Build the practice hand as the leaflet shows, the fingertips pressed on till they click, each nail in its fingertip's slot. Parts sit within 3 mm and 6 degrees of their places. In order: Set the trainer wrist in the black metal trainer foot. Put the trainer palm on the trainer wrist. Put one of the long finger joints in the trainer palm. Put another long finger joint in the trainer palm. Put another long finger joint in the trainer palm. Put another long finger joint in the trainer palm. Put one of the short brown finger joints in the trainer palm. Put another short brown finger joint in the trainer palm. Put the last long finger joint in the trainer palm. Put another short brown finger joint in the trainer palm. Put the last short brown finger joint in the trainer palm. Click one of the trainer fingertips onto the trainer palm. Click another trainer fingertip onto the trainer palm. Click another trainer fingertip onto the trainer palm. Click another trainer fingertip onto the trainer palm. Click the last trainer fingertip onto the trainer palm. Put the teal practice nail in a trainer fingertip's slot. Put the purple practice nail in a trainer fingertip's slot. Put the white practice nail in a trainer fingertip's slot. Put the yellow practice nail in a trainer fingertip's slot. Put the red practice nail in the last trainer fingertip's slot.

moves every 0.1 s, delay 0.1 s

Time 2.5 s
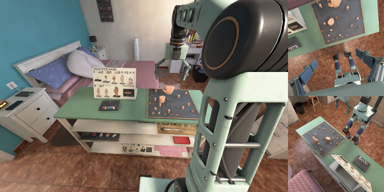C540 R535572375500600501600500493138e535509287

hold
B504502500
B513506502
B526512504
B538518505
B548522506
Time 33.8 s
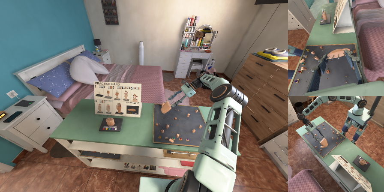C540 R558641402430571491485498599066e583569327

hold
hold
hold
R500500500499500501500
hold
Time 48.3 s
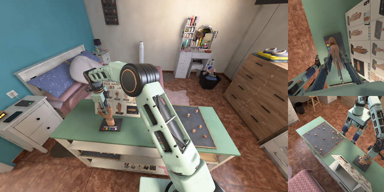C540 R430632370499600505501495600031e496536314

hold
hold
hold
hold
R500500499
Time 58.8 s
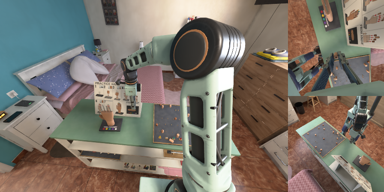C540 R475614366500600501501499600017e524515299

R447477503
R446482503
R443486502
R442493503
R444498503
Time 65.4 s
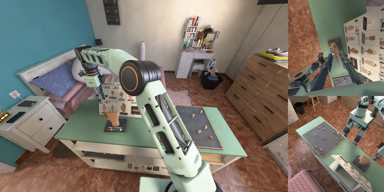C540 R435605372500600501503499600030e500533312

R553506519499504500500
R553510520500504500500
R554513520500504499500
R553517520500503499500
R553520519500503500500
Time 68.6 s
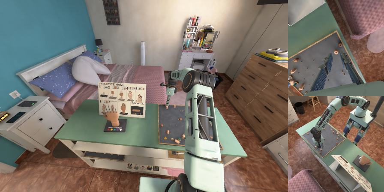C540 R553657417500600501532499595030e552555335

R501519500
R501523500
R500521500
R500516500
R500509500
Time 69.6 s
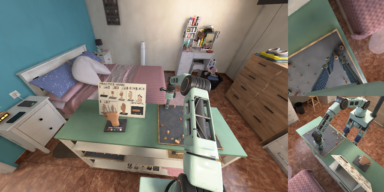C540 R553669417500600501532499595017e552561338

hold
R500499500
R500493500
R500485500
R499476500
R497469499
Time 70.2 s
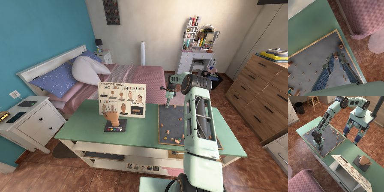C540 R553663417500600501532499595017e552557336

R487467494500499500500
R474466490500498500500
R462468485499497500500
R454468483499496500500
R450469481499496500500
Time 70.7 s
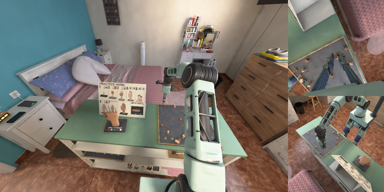C540 R535643409500600502527498596017e545542329

R451470480499496500500
R450471480499496501500
R450471481499496501500
R451471481499496500500
R450470481499495500500
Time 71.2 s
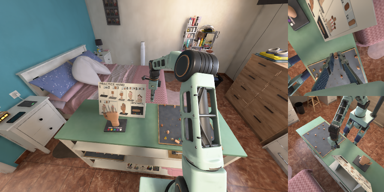C540 R510629399500600501520499598017e534530320

R449470481500495500500
R450471481500496500500
R451472481499496501500
R450472481499496501500
R449473480500496500500
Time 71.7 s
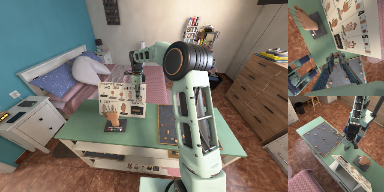C540 R482613388499600501512500599017e524525313

R447474480500496500500
R447479479500496500500
R445484479499496500500
R444490478500496500500
R446496479500497500500
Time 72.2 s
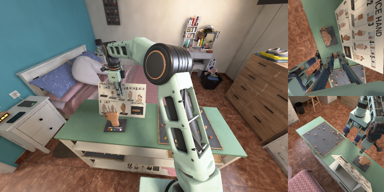C540 R453602376500600501504499600017e510526310

R450501480500498501500
R459504484500498501500
R472503489
R482502493
R491501497
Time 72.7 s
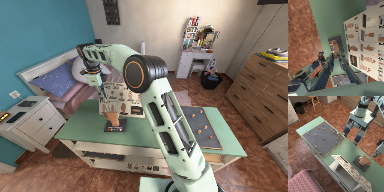C540 R433603368500600501501499600017e499531310

hold
hold
hold
hold
R501506500
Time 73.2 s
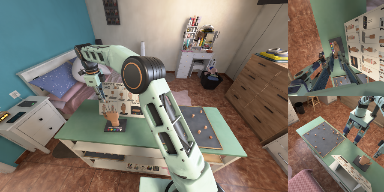C540 R432603368499600500501500600017e499532310

R501513500
R501519500
R501521499
R501517499
R500511500
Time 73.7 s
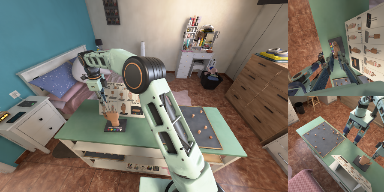C540 R432612368499600500501500600017e499532311

R500510500
R500514500
R500519500
R500524500
R500525500
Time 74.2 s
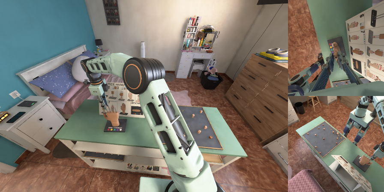C540 R432621368499600500501500600017e499534313

R500522500
R500515500
R500508500
hold
hold
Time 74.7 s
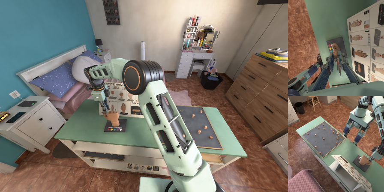C540 R432628368499600500501500600017e498536314

hold
R500500501500499500513
hold
R500500500500500500500
hold
R500496500
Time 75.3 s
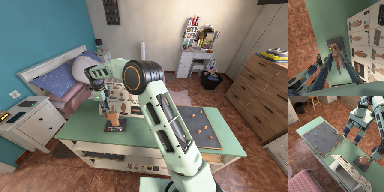C540 R432628368499600500501500600030e498536314

R500489500
R500478500
R500467500
R500462500
R500464500499500499500
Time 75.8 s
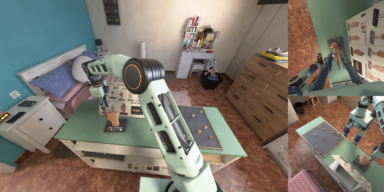C540 R432617368499600501501499600030e499533312

R506471499
R517480497499501499500
R533488494500502500500
R546495492500503500500
R554503490500504500500
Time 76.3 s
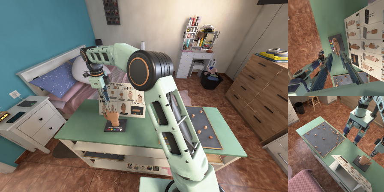C540 R446605366500600500503500600030e509523306

R556510489500504500500
R557515489499504500500
R557518489499504500500
R555522490499504499500
R554524490500503499500
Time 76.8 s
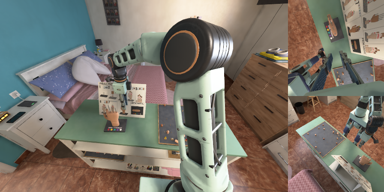C540 R474613360499600500510500599030e524512294

R555525490500503500500
R554523489500504500500
R553524489499504499500
R553524490500504499500
R554525490500503499500
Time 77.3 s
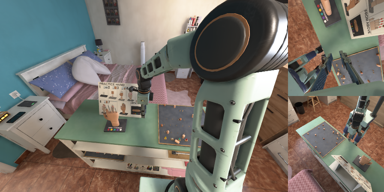C540 R504627355499600500517500599030e533509287

R555525490500503500500
R554525490500504500500
R555525489500504499500
R553524489500503499500
R553524490500504499500
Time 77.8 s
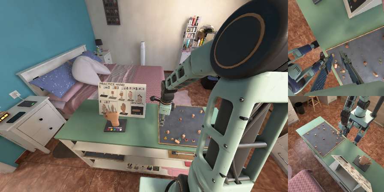C540 R537642349499600501524500597030e541509288

R555525490500504499500
R554525489500503500500
R549523490500503500500
R544520492501503499500
R534515494501502499500
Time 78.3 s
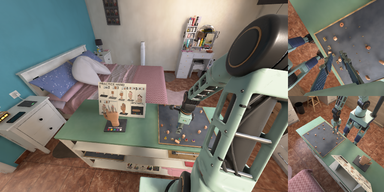C540 R562654344499600500530500595030e554514294

R522510496500502499500
R512505498
hold
hold
hold
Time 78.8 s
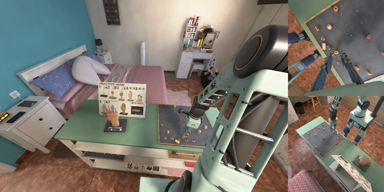C540 R571658343499600501532499595030e557516296

hold
hold
R500505500
R500511500
R500518500500499499500
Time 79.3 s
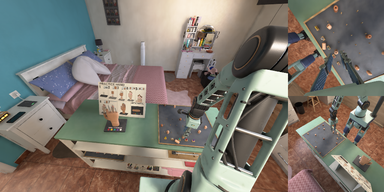C540 R571660343500600501532499595030e558517297

R500522500
R500520500
R500515500
R500508500
R500504500500500500481
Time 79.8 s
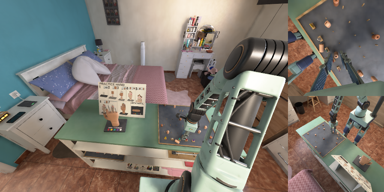C540 R571669343500600501531499595030e560522304

hold
hold
hold
R500499500
R500493500
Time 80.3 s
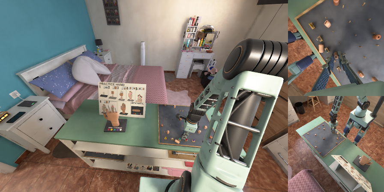C540 R571670343500600501531499595016e560522304

R499486500
R499477501
R497471501
R488469503
R477469505500498500500
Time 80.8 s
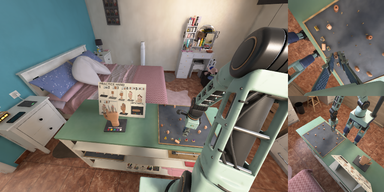C540 R569657344500600501531499595016e555515295

R464469507500497500500
R454469509500497501500
R451471510499496501500
R449471511499496501500
R449472511500496501500
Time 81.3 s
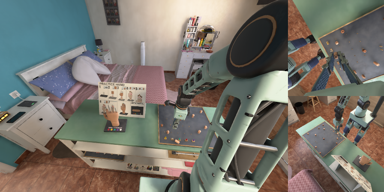C540 R545640348501600501525499597016e543508285

R449472510500496501500
R449472510500496501500
R448472510499496501500
R449473510499496501500
R450473511500497501500
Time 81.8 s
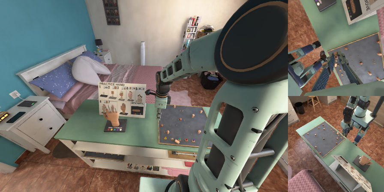C540 R516624353500600500517500598016e536507282

R449472511500497501500
R449472510500496500500
R449473510500496500500
R450474511500496501500
R449475511500496501500
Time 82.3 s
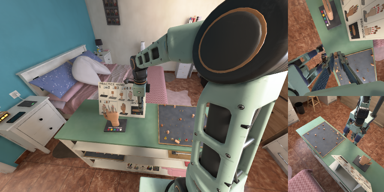C540 R488608359500600500511500599016e529509287

R447477511500496501500
R445482510500496501500
R444487511501497500500
R443493512501497500500
R443498511500497501500
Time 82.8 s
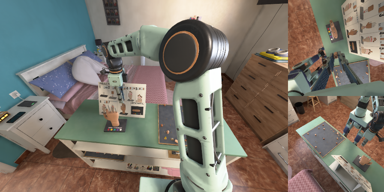C540 R457599364500600500504500600016e517518301

R451503509500498501500
R460504508501498501500
R471504506
R482503504
R492501502
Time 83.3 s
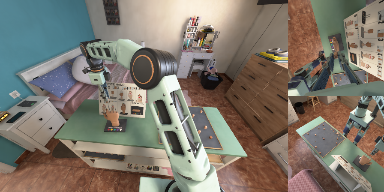C540 R438600368499600500501500600016e504528310

hold
hold
hold
hold
R501507500
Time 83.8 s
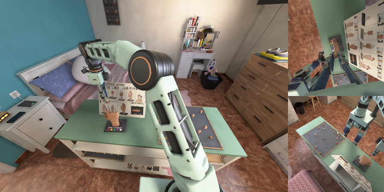C540 R437600368499600501501499600016e504528310

R501514499
R501519500500499500500
R501520500
R501516500
R500511500
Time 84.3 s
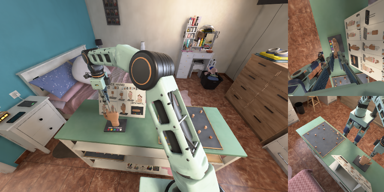C540 R438609368499600500500500600016e504529311

R500513500
R500519500
R500524500
R500527500
R500527500
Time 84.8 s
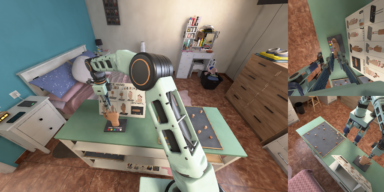C540 R438620368499600500500500600016e503531313

R500525500
R500517500
R500509500
R500503500
hold
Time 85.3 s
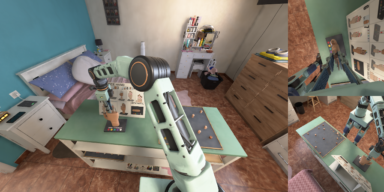C540 R438628368499600501500499600016e503533314

hold
R500501500500500500514
hold
hold
hold
R500496500
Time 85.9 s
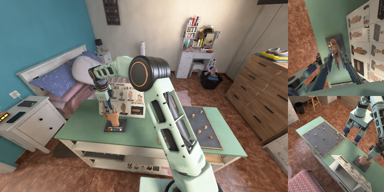C540 R438629368499600501500499600031e503533314

R500489500
R500478500500500499500
R500466500
R499461500
R500464500
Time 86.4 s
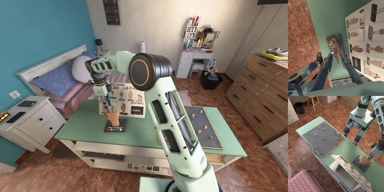C540 R438615368500600501500499600031e503530312

R507472501499500499500
R519480503
R533488505
R547495506
R555502508
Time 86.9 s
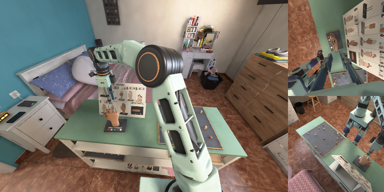C540 R451605370500600500500500600031e512524308

R558508508
R559513507
R559516507
R557517507500500500500
R556519507
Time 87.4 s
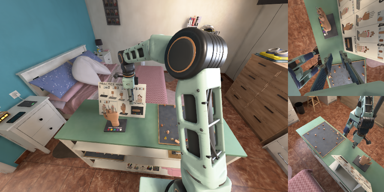C540 R483612374500600500500500600031e527517303

R557520507
R557520508
R557520508
R556520507
R556520507
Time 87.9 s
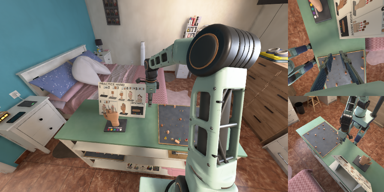C540 R515624379500600500500500600031e538517303

R557521507
R556520507
R558520507e526509508
R557520507
R557521507
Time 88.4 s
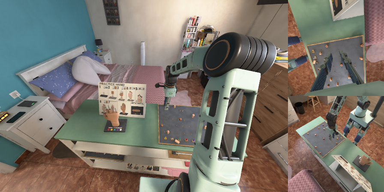C540 R546635383500600500500500600031e552522308

R556521508
R557521507
R557520507
R556520507501500500500
R556521507
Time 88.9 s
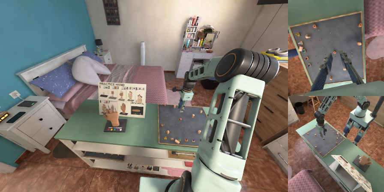C540 R577646387500600500500500600031e566532313

R556521507
R552519507
R544516506
R535513505
R523508503
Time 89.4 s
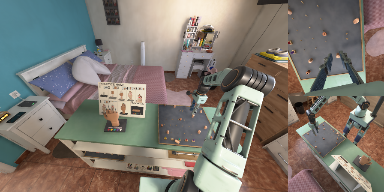C540 R604656391500600500500500600031e579545317

R512504502
hold
R501500500
hold
hold
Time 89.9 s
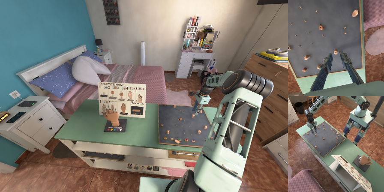C540 R607657391500600501500499600031e581547318

hold
R500505500
R500511500
R501519500
R501523499
R500521499
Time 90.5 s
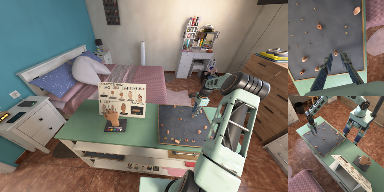C540 R607665391500600501500499600031e582551319

R500515500
R500509500
R500504500501500500481
hold
R500500500
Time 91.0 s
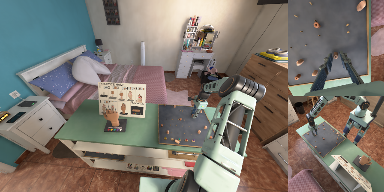C540 R607669391500600501500499600022e582553320

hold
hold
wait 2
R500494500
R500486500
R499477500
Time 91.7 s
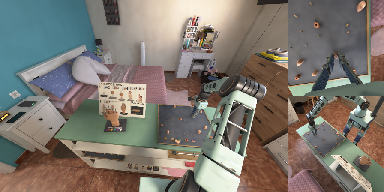C540 R607667391500600501500499600017e582551319

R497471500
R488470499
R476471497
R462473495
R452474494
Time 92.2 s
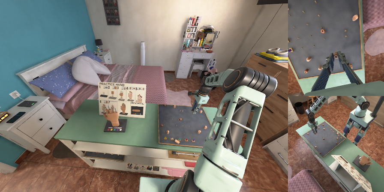C540 R600652390501600502500498600017e575539315

R447476493
R446477493
R445478493
R446478493
R447478493
